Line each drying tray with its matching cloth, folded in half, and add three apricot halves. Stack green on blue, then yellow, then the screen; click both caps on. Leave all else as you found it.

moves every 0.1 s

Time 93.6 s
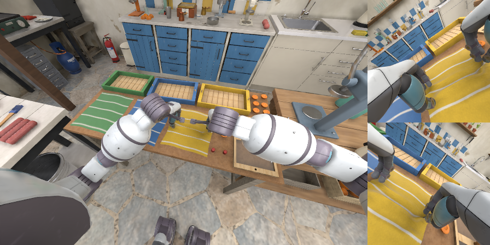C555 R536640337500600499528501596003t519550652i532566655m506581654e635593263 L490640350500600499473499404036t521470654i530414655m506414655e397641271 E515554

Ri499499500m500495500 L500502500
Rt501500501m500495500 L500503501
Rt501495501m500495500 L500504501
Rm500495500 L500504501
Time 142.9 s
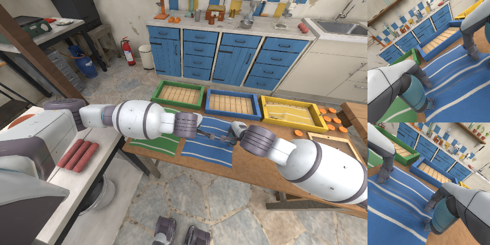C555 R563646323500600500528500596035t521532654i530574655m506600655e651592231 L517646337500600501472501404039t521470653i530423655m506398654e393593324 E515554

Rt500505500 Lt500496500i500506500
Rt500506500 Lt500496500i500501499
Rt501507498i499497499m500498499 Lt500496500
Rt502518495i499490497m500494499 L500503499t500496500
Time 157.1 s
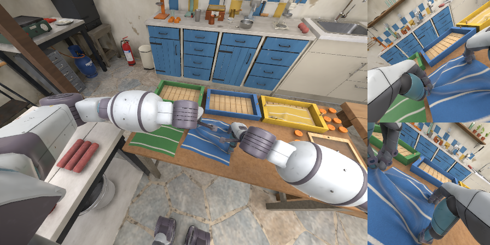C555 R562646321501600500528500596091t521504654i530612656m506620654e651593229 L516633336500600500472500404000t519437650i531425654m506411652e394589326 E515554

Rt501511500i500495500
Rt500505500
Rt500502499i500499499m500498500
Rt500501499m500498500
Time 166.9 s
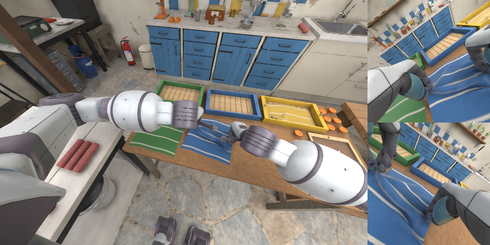C555 R562645322499600500528500596000t519549654i526563655m506561654e651594229 L516633336500600500472500404000t519437650i531425654m506411652e394589326 E515554

hold
hold
hold
R501503500
hold
R501502499
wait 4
R501501500
R501500500
R501496500
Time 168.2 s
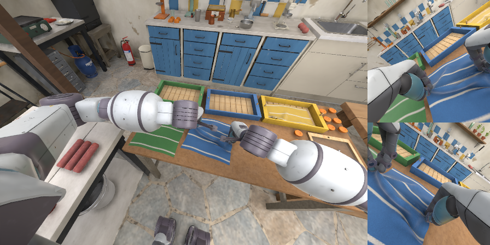C555 R562645322500600500528500596000t519549654i526563655m506561654e651594229 L516633336500600500472500404000t519437650i531425654m506411652e394589326 E515554

R501492499499500499500
R500489500 L500499500
R500487500
R500487501 L500499500
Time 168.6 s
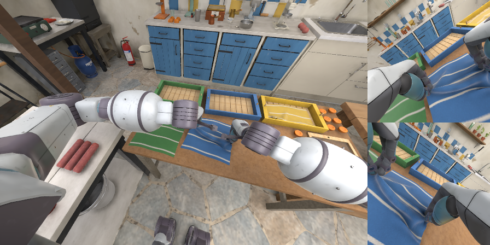C555 R563641322500600500528500596000t519550654i526563655m506561654e651593230 L516633336500600500472500404000t519437650i531425654m506411652e394589326 E515554

R500487500 L501500500501500500500
R500488500 L501499500
R500489500
R500492500
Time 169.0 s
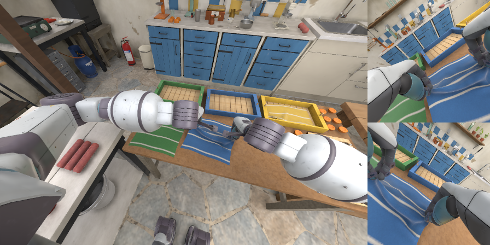C555 R562636322500600500528500596000t519550654i526563655m506561654e651591231 L516632336500600501472501404000t519437650i531425654m506411652e394589326 E515554

R500496500
hold
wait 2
R500499500 L500499500
R500497501 L500498500
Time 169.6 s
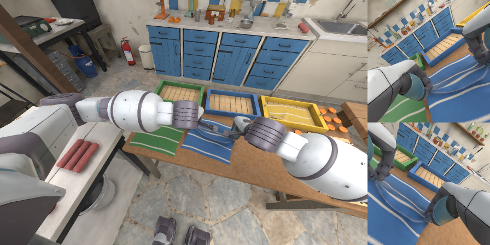C555 R563635322500600499528500596000t519550654i526563655m506561654e651591232 L516632336500600501472501404000t519437650i531425654m506411652e394589326 E515554

R500492501 L500494500
R500488500e501494505 L500489499
R500481500e502491507 L500483499
R500476501e502490508 L500479499
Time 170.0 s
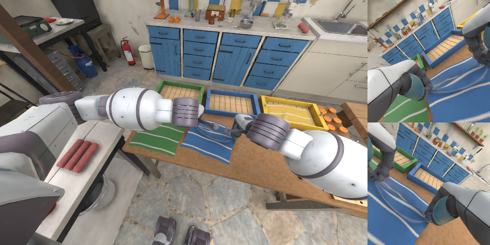C555 R563631322500600499528500596000t519550654i526563655m506561654e652589233 L516628336500600501472501404000t519437650i531425654m506411652e394588327 E515554

R500472502e502490509 L500476499
R500471501e501489510 L499474499
R500471500e502489510 L499474499
R501470501 L500474500
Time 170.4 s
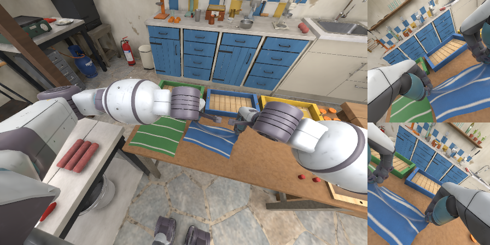C555 R563619322500600500528500596000t519550654i526563655m506561654e653585237 L516618336500600501472501404000t519437650i531425654m506411652e396584329 E515554

R502472502 L501475500499499500500
R503473503 L502476501
R506475506 L505477503e510488510
R509478509500499500500 L509480506500499501500e514487512
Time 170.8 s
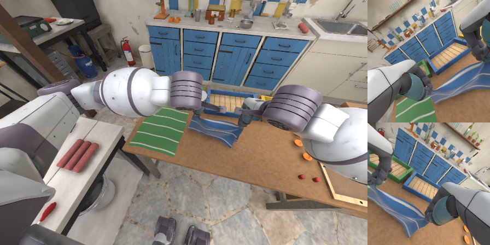C555 R564608324500600500528500596000t519550654i526563655m506561654e653581240 L517608336500600500473500404000t519437650i531425654m506411652e399580333 E515554

R514482513 L513483508e519491511
R518485515500498500500 L517485510500498500500e521495511
R520487517500498501500 L519488512500497500500
R520487517500498500500 L519488513
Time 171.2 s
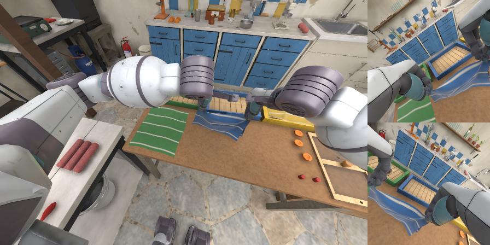C555 R570602329500600499525501597000t519550654i526563655m506561654e655576239 L523602340500600500475500403000t519437650i531425654m506411652e407577337 E515554

R521487517500498500500 L519487513500498500500
R521488517501497500500e506487493 L519488512500498500500e520484511
R520488517 L519488512501497500500e518475513
R519489516501498500500 L517488512e516476511
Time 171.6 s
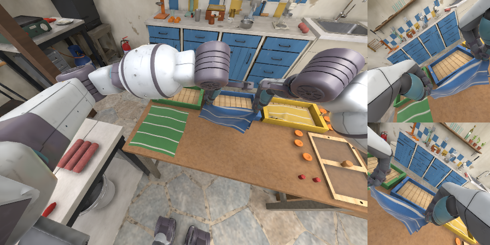C555 R578597336500600500522500598000t519550654i526563655m506562654e658571236 L531597345500600500478500402000t519437650i531425654m506411652e415571341 E515555

R515492512500498500500 L514491509500498500500e513484508
R511493510 L510494507e509486506
R506495506 L506495504500499499500e503484505
R503497503 L503498502e500487503
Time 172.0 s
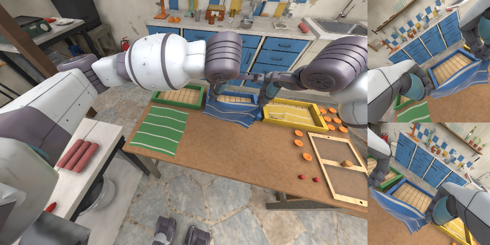C555 R583594340500600500520500598000t519550654i526563655m506562654e658569236 L535594348500600499480499402000t519437650i531425654m506411652e419565344 E515554

L501499501e500494501
Le500497500
hold
hold
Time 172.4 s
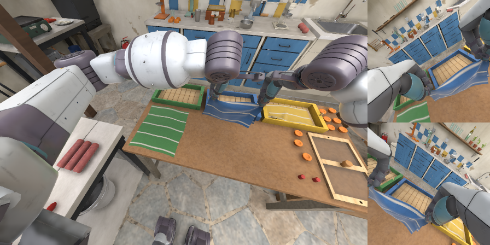C555 R584594340500600500520500598000t519550654i526563655m506562654e658569236 L536594348500600500480500402000t519437650i531425654m506411652e419563345 E515554

hold
hold
hold
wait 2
R501500501 L501500501
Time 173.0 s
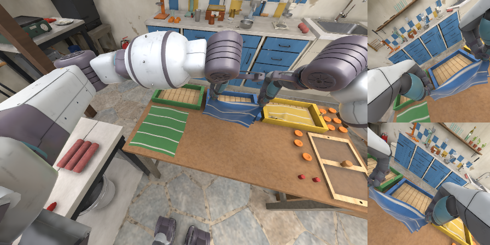C555 R584594340500600500520500598000t519550654i526563655m506562654e658569236 L536594348500600500480500402000t519437650i531425654m506411652e419563345 E515554

R502500503 L502500503501500500500
R506500508502499500500 L505500508502500500500
R509500514503499500500 L509500514503500500500
R514499520504500499500 L514499522504500499500
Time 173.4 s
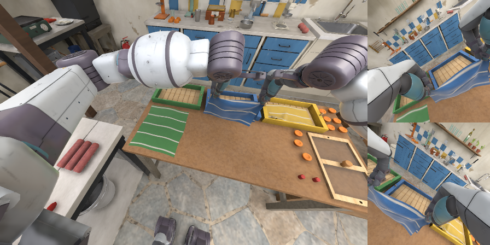C555 R586594344500600502520498598000t519550654i526563655m506562654e659570236 L538594352500600502480502402000t519437650i531425654m506411652e421563345 E515554

R518499525505500499500 L518499527505500499500
R521499529506500499500 L520499531506500499500e514495504
R522500531507500499500 L522500532506500499500e515494504
R521499531507500499500 L522499533507500498500e514497503
